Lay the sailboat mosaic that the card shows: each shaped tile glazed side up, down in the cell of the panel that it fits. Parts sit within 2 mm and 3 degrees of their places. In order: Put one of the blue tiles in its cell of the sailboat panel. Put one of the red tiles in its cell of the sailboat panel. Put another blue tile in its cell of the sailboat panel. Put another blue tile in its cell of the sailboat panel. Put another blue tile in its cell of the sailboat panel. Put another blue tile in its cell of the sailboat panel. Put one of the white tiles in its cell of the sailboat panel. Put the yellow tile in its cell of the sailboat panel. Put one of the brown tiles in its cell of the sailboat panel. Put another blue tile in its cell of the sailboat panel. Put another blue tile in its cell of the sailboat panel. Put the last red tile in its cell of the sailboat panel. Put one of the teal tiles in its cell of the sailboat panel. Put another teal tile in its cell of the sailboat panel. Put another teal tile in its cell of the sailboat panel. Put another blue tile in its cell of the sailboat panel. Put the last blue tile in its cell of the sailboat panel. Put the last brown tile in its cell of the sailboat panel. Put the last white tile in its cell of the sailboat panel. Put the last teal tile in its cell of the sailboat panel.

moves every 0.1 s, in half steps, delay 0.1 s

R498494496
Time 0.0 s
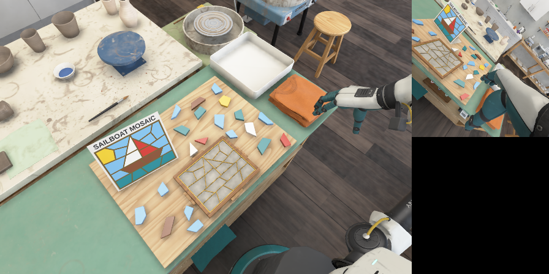C561 R595650350500600500419500558096t515488623i521606624m504606625r487607622l472604602e671656317

R498492496e497504508
R498484496e499498507
R500474496e501486506
R500464496e502476504
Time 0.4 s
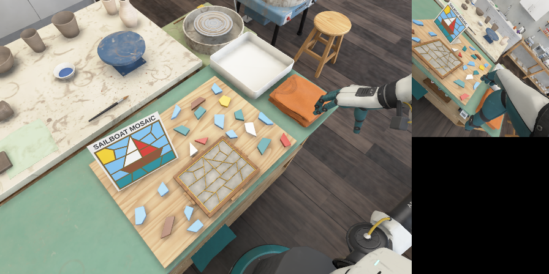C561 R595649350500600500419500558096t515488623i521606624m504606625r487607622l472604602e671655317

R500458496e503466503
R498450496501500502500e507450495
R498442496e513428475
R498442496e513422468
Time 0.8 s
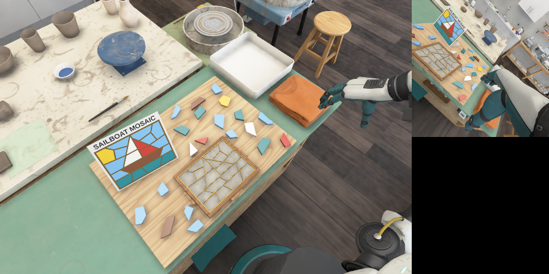C561 R596640349499600500419499558096t515488623i521606624m504606625r487607622l472604602e673646315

R497448497502500499500e508438483
R495454498e504456500
R497454499e504460505
R497454499e504458505
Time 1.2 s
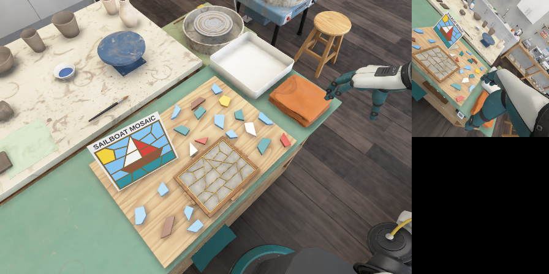C561 R596630349499600501419499558096t515488623i521606624m504606625r487607622l472604602e676630308

R497452499e504454500
R495454498e503458503
R495454498e503456503
R496456500e502460506
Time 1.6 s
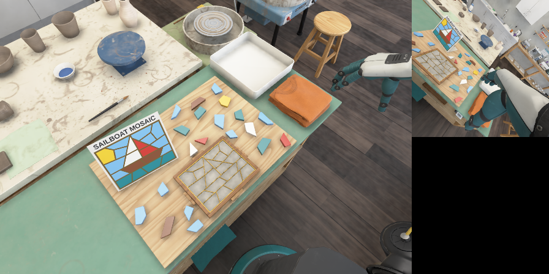C561 R596621349499600501419499558096t515488623i521606624m504606625r487607622l472604602e677618307

R496454500e502454499
R496454500e503456501
R495456498e502462506
R495454498e502458504
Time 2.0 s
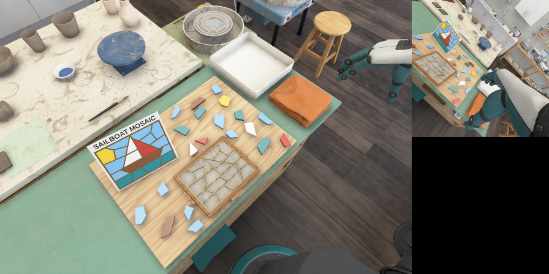C561 R596612349499600501419499558096t515488623i521606624m504606625r487607622l472604602e677607305

R496456500e502460506
R496454500e502458504
R496458500e501464508
R496456500e502462504
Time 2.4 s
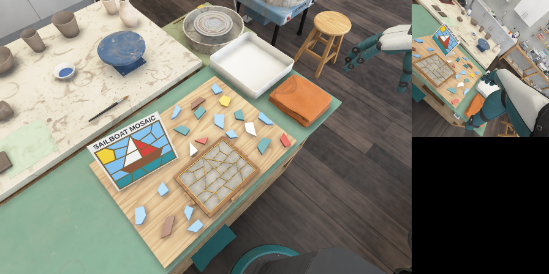C561 R596603349499600501419499558096t515488623i521606624m504606625r487607622l472604602e678596304

R495460498e501466508
R495460498e501466508
R494460501e499466509
R494460501499500498500e499468509
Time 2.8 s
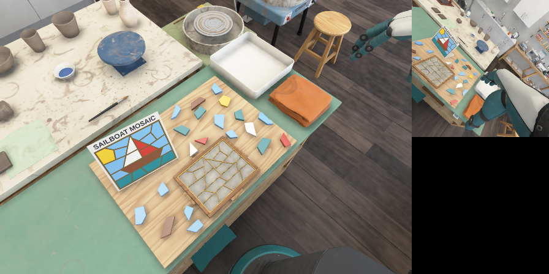C561 R595596349499600501419499558096t515488623i521606624m504606625r487607622l472604602e678587303

R496456500e499462509
R496454500e502464510
R495456498e501468513
R493462499e502480519
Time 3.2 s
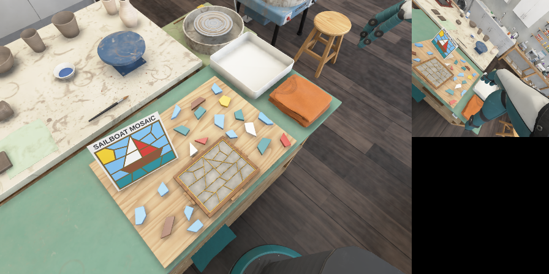C561 R595587350500600500419500558096t515488623i521606624m504606625r487607622l472604602e678577303

R494468501e501496528
R496476500e501500523
hold
R495496498
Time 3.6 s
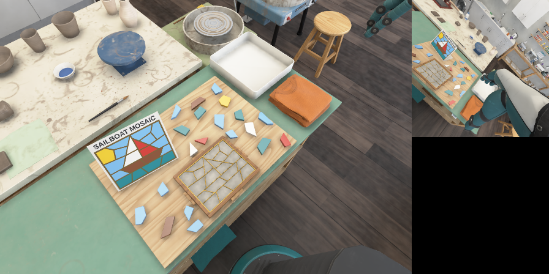C561 R595581350500600500419500558096t515488623i521606624m504606625r487607622l472604602e679572306

hold
hold
hold
hold
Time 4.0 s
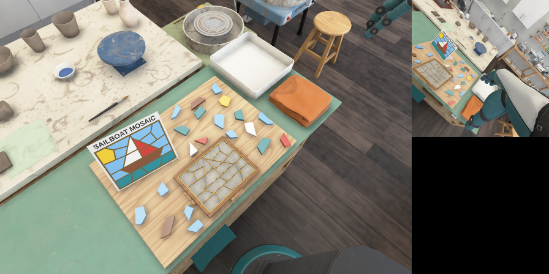C561 R595582349500600500419500558096t515488623i521606624m504606625r487607622l472604602e679572306

B500500501
B502499509
B505498523
B508496538
B511495551
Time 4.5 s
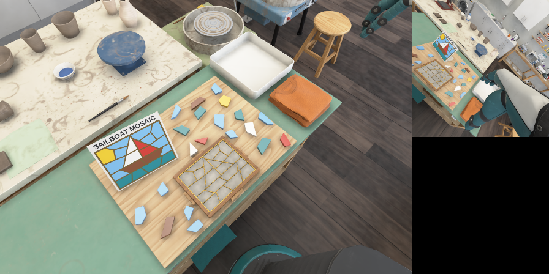C561 R591581350500600500417500555096t515488623i521606624m504606625r487607622l472604602e675572309

B513494560
B515494567
B515494571
B515494571
